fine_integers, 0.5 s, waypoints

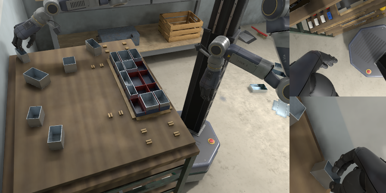R 543 -710 964, 9 -41 -91, 98 -12 15, 18, tips 15 30 124, 24 63 126, 7 64 125, -10 40 66, -22 40 60. L 140 87 880, -60 23 -76, -75 15 64, 96, tips 15 12 123, 21 -106 124, 4 -106 125, -13 -107 122, -28 -104 102. Base. Camera 1005 242 1576, -61 -37 -70, -56 82 6
54251,-71039,96360,20821,17828,-2878,1789,1480,3036,12434,2403,6294,12551,665,6356,12502,-973,4002,6618,-2173,3953,5964,14012,8745,88004,16494,-20869,-8340,9600,1506,1199,12309,2108,-10568,12423,399,-10622,12529,-1253,-10687,12155,-2814,-10439,10221,0,0,0

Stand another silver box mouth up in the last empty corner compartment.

54473,-72308,96166,20976,17531,-3076,1841,1486,2966,12439,2401,6296,12549,668,6359,12498,-978,3999,6558,-2161,3954,5971,13976,8814,88004,16545,-20781,-8293,9600,1506,1198,12309,2108,-10568,12423,399,-10622,12529,-1253,-10687,12155,-2814,-10439,10221,-7,-12,7
